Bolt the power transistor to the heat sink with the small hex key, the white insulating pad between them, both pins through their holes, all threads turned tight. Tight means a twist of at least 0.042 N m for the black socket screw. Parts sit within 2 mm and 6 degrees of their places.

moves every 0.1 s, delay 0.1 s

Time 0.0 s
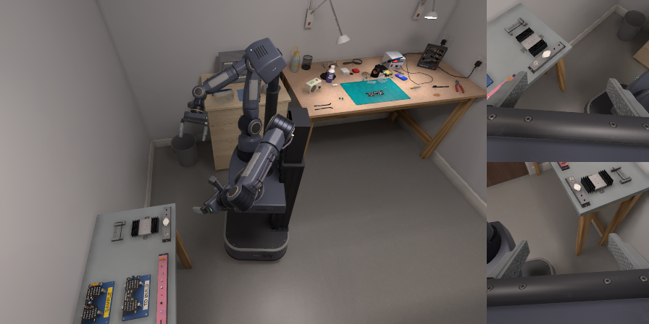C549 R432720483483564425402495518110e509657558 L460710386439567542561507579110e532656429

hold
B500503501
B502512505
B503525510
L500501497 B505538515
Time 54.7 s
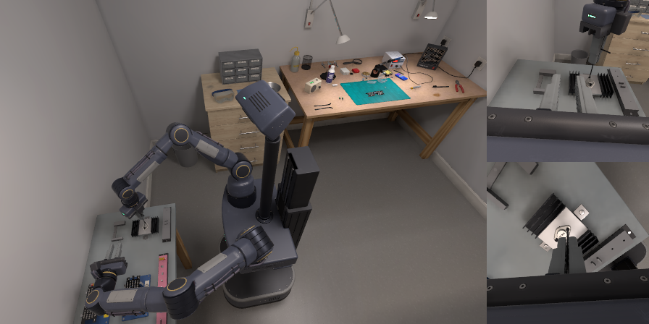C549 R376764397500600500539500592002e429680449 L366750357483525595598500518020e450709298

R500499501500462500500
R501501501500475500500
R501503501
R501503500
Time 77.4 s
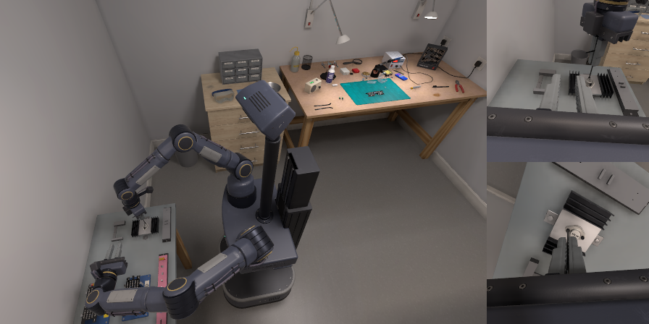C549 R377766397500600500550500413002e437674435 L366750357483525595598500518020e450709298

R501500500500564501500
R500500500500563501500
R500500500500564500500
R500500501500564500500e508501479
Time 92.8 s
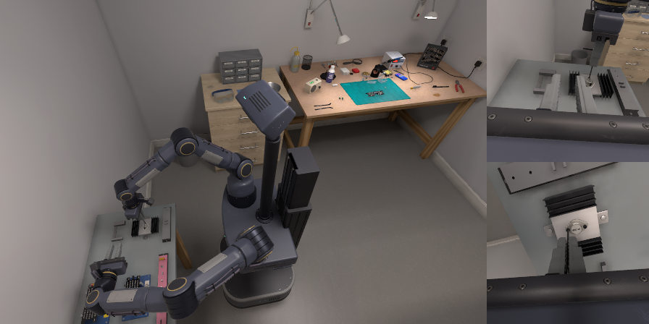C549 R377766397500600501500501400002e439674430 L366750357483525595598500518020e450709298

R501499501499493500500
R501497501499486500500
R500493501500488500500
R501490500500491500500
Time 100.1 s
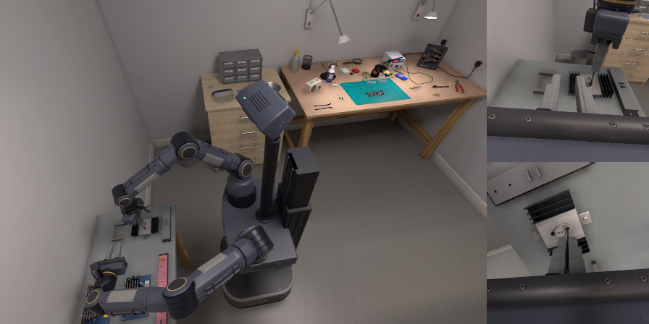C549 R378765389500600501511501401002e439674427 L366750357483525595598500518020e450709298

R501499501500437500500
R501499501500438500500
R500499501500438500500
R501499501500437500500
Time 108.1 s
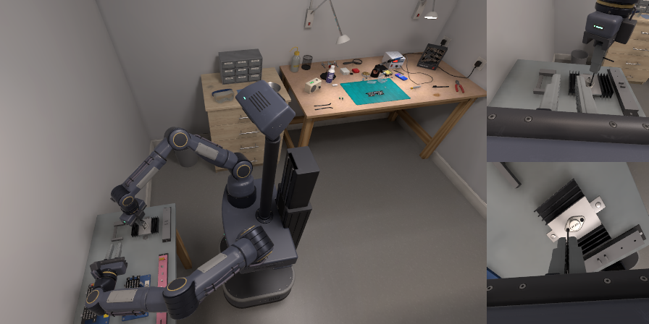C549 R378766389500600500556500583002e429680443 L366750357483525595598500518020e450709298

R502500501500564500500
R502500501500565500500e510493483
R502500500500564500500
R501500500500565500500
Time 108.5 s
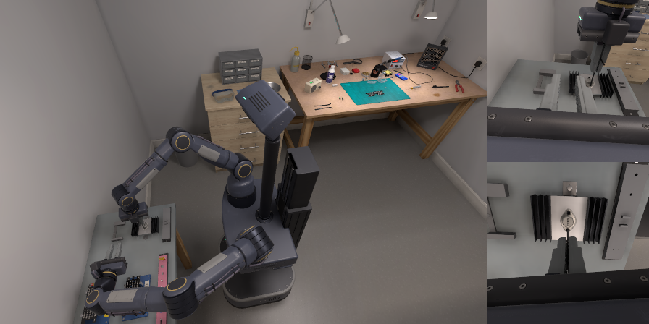C549 R378766389500600500600500508002e433677437 L366750357483525595598500518020e450709298

R501500500500565500500
R501500500500563500500
R501500500500563500500
R501500500500563500500
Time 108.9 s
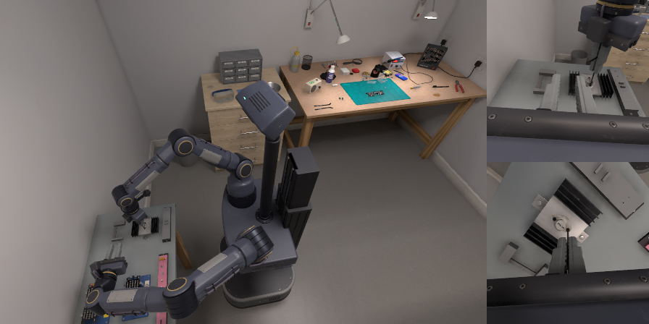C549 R378766389500600501567500426002e437676431 L366750357483525595598500518020e450709298

R501500500500564501500
R501500500500564501500
R501500501499564501500
R501500501499563500500
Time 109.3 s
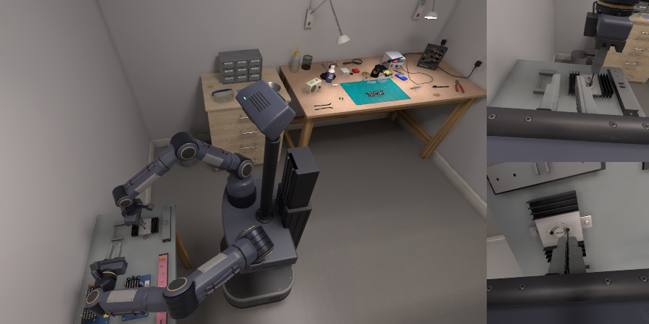C549 R378766389500600500483500401002e441675424 L366750357483525595598500518020e450709298

R501500501500563500500
R501500500500563500500
R501500501500563500500
R501500501500565500500
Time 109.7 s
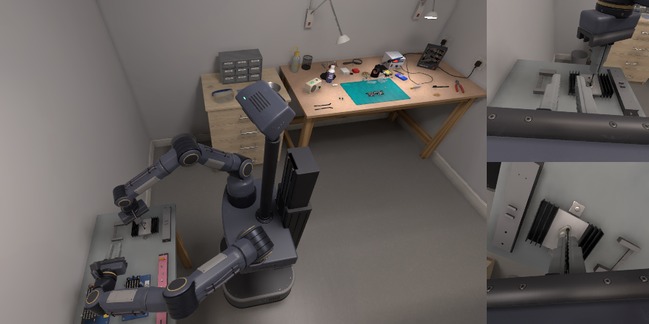C549 R378766389500600500413500450002e444675418 L366750357483525595598500518020e450709298

R501500501500564500500
R501500501500564500500
R501500501500558500500
R501497501501532500500
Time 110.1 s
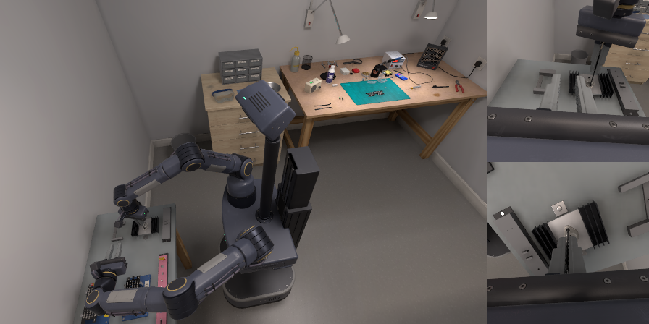C549 R378766389500600500407500536002e447677411 L366750357483525595598500518020e450709298

R501495501501500500500
R501495501500469500500
R501497501499448500500e493496512
R501499501500439500500
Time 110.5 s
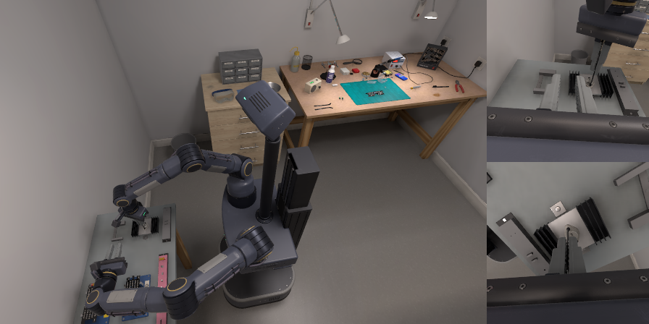C549 R378765389500600500400500507002e447676413 L366750357483525595598500518020e450709298

R501499501500437500500
R500499501500437500500
R500499502500437500500
R501500502500438500500
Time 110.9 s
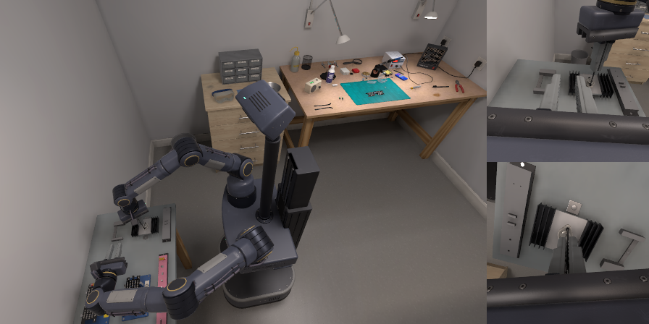C549 R378765389500600500432500427002e443674420 L366750357483525595598500518020e450709298

R501499501500439499500
R501499501500437499500
R501499501500438500500
R501499501500437500500
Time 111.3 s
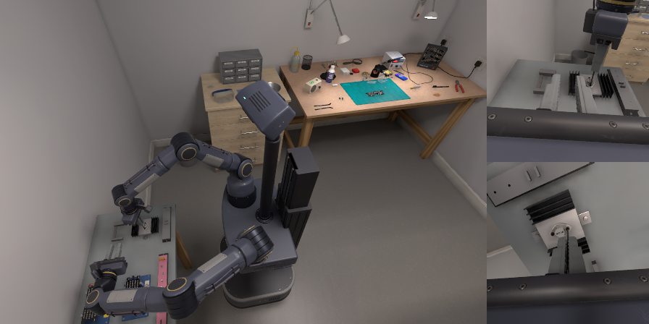C549 R378765389500600500512500401002e440674427 L366750357483525595598500518020e450709298

R501499501500437500500
R501500501500437500500
R501500501500437500500
R501499501500438500500
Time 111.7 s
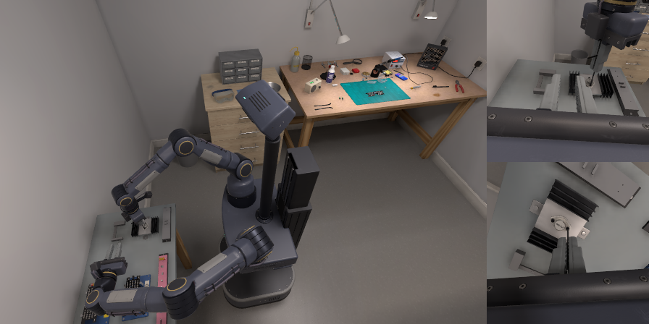C549 R378765389500600501584500446002e436676433 L366750357483525595598500518020e450709298

R500499501500438500500
R500499501500438500500
R501499501500437500500
R501499501500437500500
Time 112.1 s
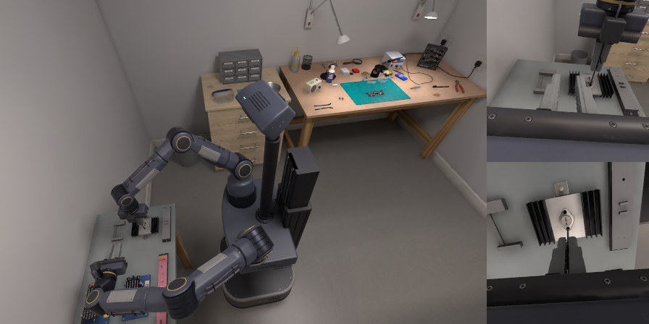C549 R378765389500600500595500531002e432678439 L366750357483525595598500518020e450709298

R501500501500438500500
R500500501500438500500
R501500501500437500500
R501499500500439500500
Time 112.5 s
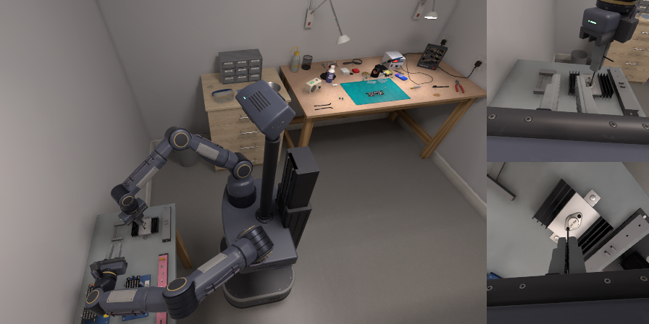C549 R378765389500600500537500593002e429681444 L366750357483525595598500518020e450709298

R501500500500442500500
R501501501500461500500
R501503501
R501503500
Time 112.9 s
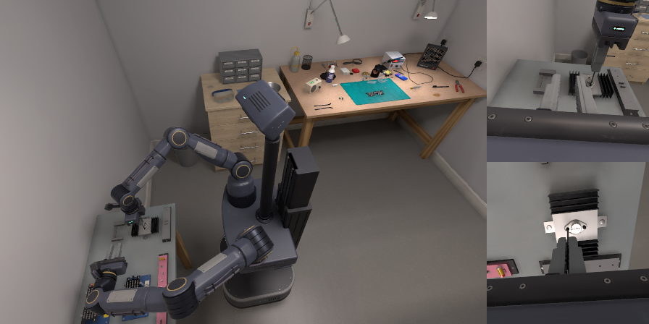C549 R378765389500600500483500598002e427683446 L366750357483525595598500518020e450709298

R500502501500500500500
R501501501
R501500501
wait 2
R501500501500525500500
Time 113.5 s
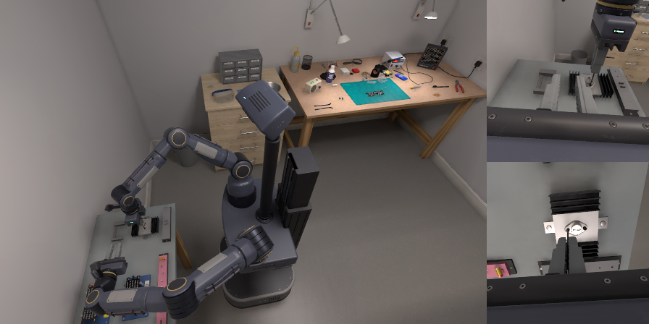C549 R378766389500600500483500598002e426683446 L366750357483525595598500518020e450709298

R501500501500550500500
R501500501500563500500
R501500501500563500500
R501500501500563500500
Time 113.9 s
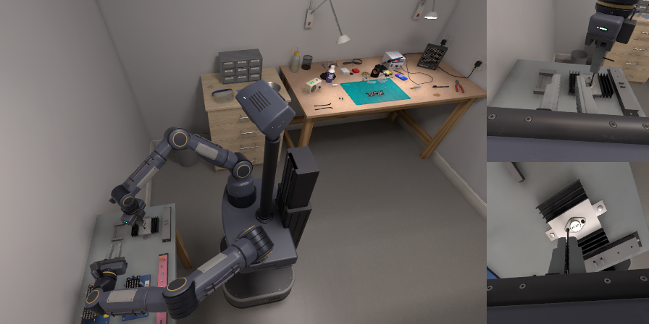C549 R378766389500600500547500588002e429680443 L366750357483525595598500518020e450709298

R501500500500564500500
R501500500500564500500
R501500500500564500500e510494483
R501500500500564500500
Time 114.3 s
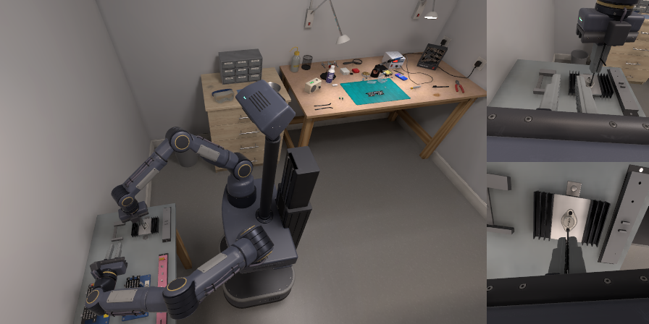C549 R378766389500600500598500518002e433677437 L366750357483525595598500518020e450709298

R501500500500564501500
R501500500500563501500
R501500500499564501500
R501500501499563500500
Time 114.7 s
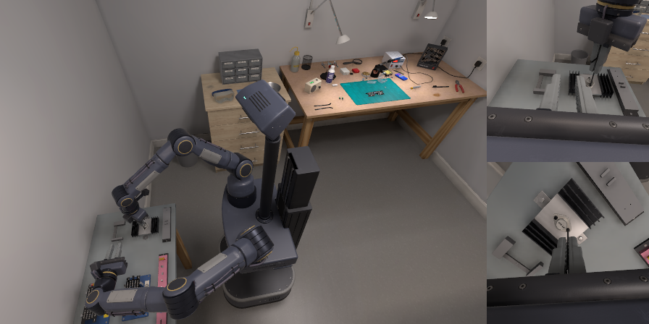C549 R378766389500600501575501434002e437675431 L366750357483525595598500518020e450709298

R501500500500563500500
R501500500500564500500
R501500500500564501500
R501500501500564501500
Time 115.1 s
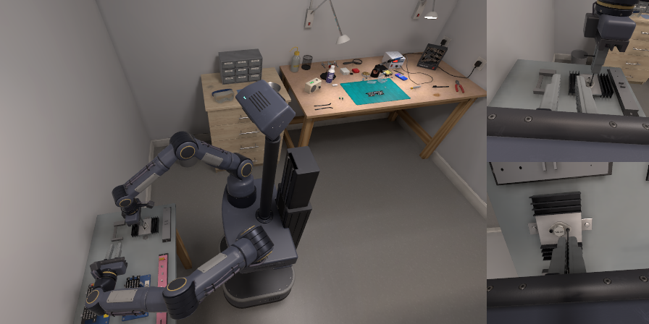C549 R378766389500600501496501400002e441675424 L366750357483525595598500518020e450709298

R501500501500564500500
R500500501500563500500
R501500501500564501500
R501500501500565501500
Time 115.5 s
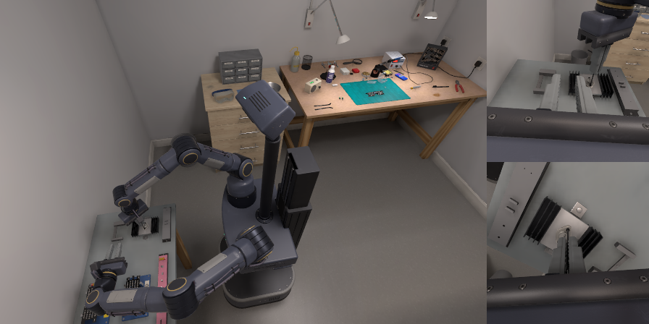C549 R378766389500600500419501441002e444675417 L366750357483525595598500518020e450709298

R501500501500564501500
R500500501500563500500
R500500501500558500500
R501497501
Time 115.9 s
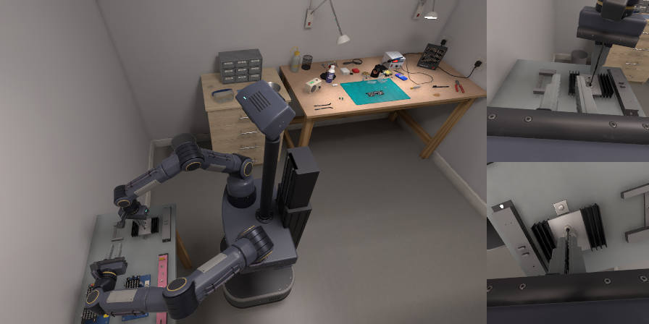C549 R378766389500600500404500526002e447677410 L366750357483525595598500518020e450709298

R501495501500500500500e502501497
R501494501500468500500
R501497501500449500500
R501499501500440500500
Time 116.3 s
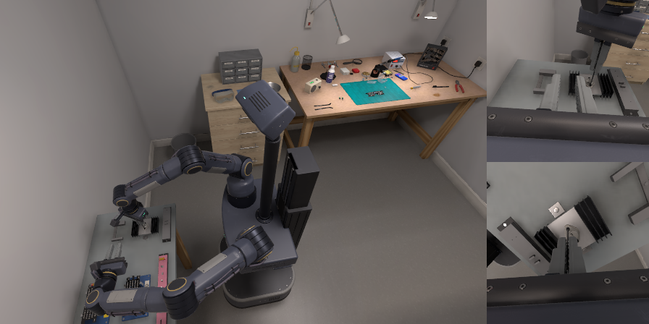C549 R378765389500600501401500516002e447676412 L366750357483525595598500518020e450709298

R501500501500438500500
R501499501500438500500
R501499502500437500500
R501499502500439499500
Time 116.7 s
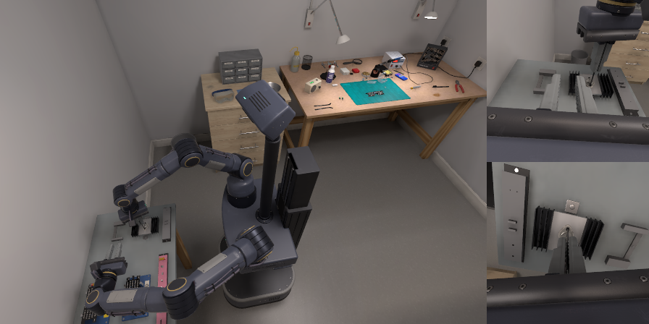C549 R378765389500600501424500435002e444674420 L366750357483525595598500518020e450709298

R501500501500438499500
R500499501500438500500
R501499501500437500500
R501499501500437500500
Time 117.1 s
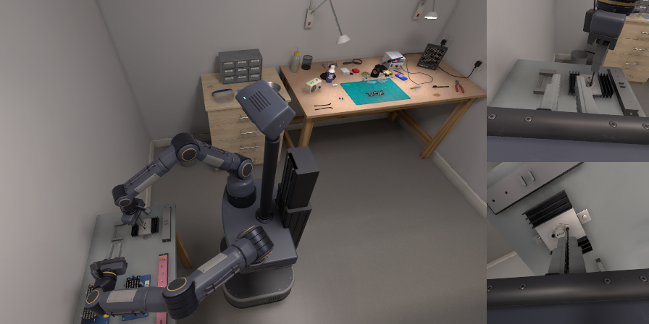C549 R378765389500600500501500400002e440674427 L366750357483525595598500518020e450709298

R501500501500438500500
R501500501500439500500
R501499501500437500500
R501499501500438500500
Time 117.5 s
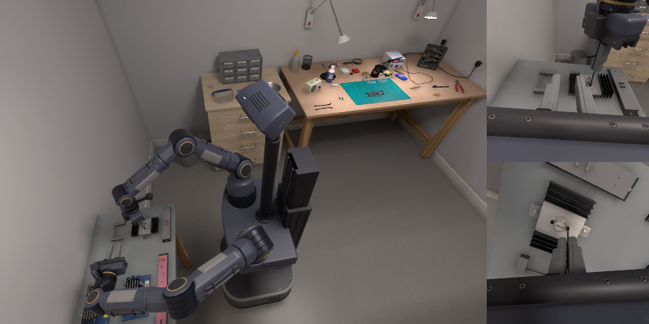C549 R378765389500600500578500437002e436675433 L366750357483525595598500518020e450709298

R500499501500438500500
R500499501500437500500
R500499501500437500500
R501500501500437500500
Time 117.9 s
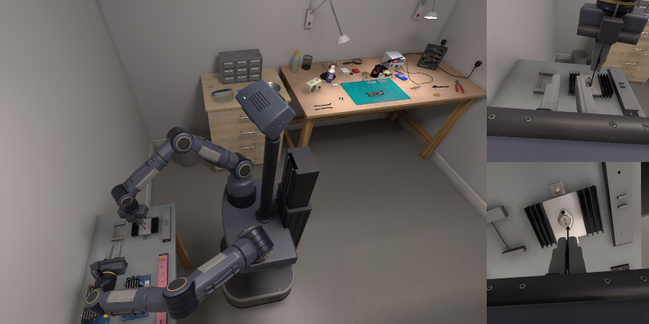C549 R378765389500600500598500519002e432678439 L366750357483525595598500518020e450709298

R501500501500437500500
R501500501500437500500
R501499500500437500500
R501499500500437500500
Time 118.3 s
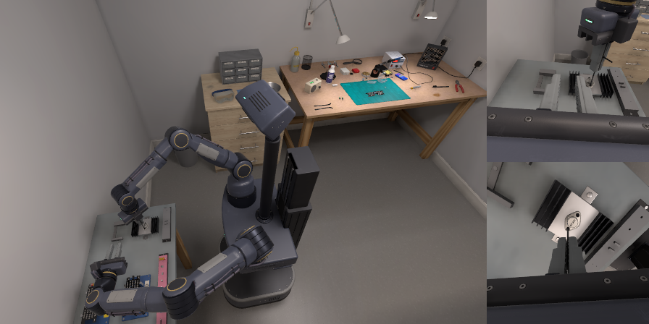C549 R378765389500600500548500588002e429681444 L366750357483525595598500518020e450709298

R501500500500442500500
R501502501500462500500
R501503501500485500500
R501503501500497500500
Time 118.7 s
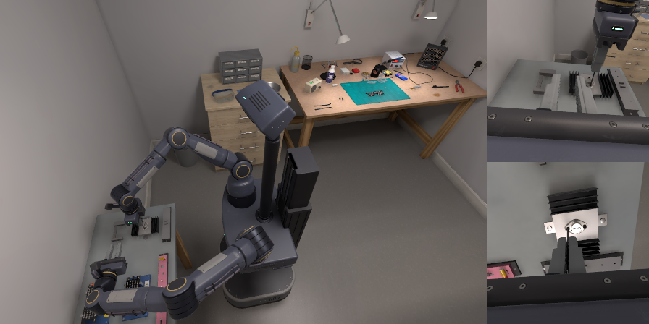C549 R378766389500600500484500599002e427683446 L366750357483525595598500518020e450709298

hold
hold
R501500501
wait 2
R501500501500525500500
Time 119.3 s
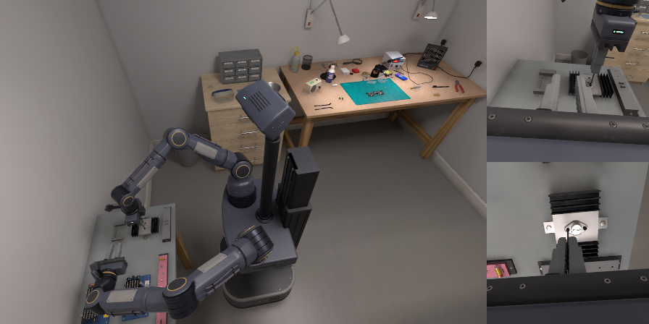C549 R378766389500600500483500599002e426683446 L366750357483525595598500518020e450709298

R501500501500550500500
R501500501500563500500
R501500501500563500500e509492484
R501500501500563500500
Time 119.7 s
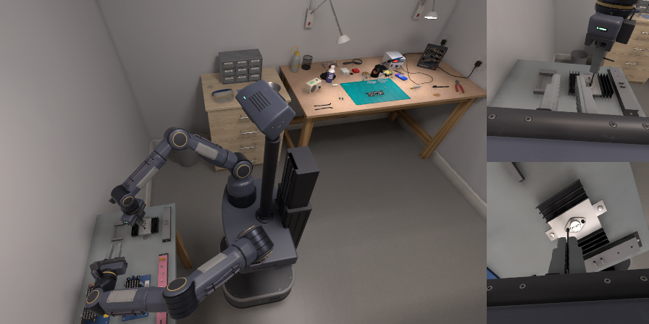C549 R378766389500600500547500588002e429680442 L366750357483525595598500518020e450709298

R501500501500561500500
R501500500500546500500
R501500500501531500500
R501500500500523500500
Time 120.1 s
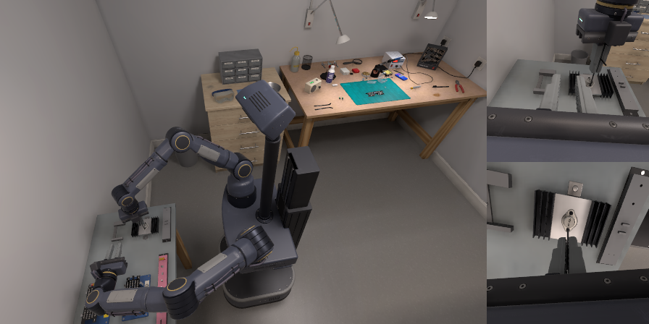C549 R378766389500600500593500538002e432678438 L366750357483525595598500518020e450709298

R501500501500521500500
R501500501499521500500
R501500501500523500500
R501500500500537501500
